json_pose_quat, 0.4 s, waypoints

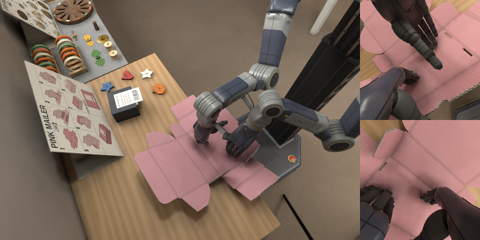R 454 -22 53, -65 -7 -76, 76 3 -65, 96, tips 15 -12 123, 21 105 125, 4 106 125, -13 107 121, -28 104 102. L 382 50 36, -28 -1 -96, -96 -7 28, 96, tips 16 13 123, 21 -105 124, 4 -106 126, -12 -107 121, -28 -104 102. Base. Camera 728 247 832, -21 -44 -87, -87 50 -5
{"right": {"position": [0.454, -0.022, 0.053], "rotation": [0.226, -0.643, -0.682, 0.265], "gripper": 0.096, "thumb": [0.015, -0.012, 0.123], "index": [0.021, 0.105, 0.125], "middle": [0.004, 0.106, 0.125], "ring": [-0.013, 0.107, 0.121], "little": [-0.028, 0.104, 0.102]}, "left": {"position": [0.382, 0.050, 0.036], "rotation": [0.099, 0.726, -0.673, -0.098], "gripper": 0.096, "thumb": [0.016, 0.013, 0.123], "index": [0.021, -0.105, 0.124], "middle": [0.004, -0.106, 0.126], "ring": [-0.012, -0.107, 0.121], "little": [-0.028, -0.104, 0.102]}, "base": [0.000, 0.000, 0.000]}

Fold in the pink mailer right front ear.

{"right": {"position": [0.445, -0.025, 0.036], "rotation": [0.248, -0.636, -0.671, 0.289], "index": [0.020, 0.113, 0.121], "middle": [0.004, 0.126, 0.121], "ring": [-0.013, 0.107, 0.122]}, "left": {"position": [0.413, 0.052, 0.037], "rotation": [0.118, 0.723, -0.671, -0.114], "gripper": 0.092, "thumb": [0.014, 0.012, 0.123], "index": [0.021, -0.106, 0.124], "little": [-0.028, -0.104, 0.103]}}
